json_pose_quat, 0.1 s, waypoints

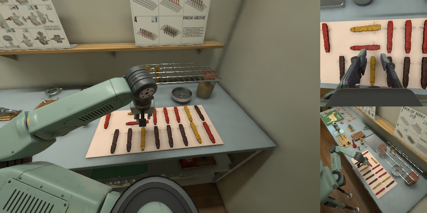R 581 32 98, 35 8 -93, -1 -100 -8, 38. Base. Head -6 43. Camera 239 -9 476, 73 -8 -68, -11 -99 0
{"arm": {"position": [0.581, 0.032, 0.098], "rotation": [0.040, -0.983, 0.010, -0.179], "gripper": 0.038}, "base": [0.000, 0.000, 0.000], "head": [-0.110, 0.751]}

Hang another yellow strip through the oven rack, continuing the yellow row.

{"arm": {"position": [0.574, 0.038, 0.074], "rotation": [0.038, -0.981, 0.008, -0.192]}, "head": [-0.104, 0.744]}
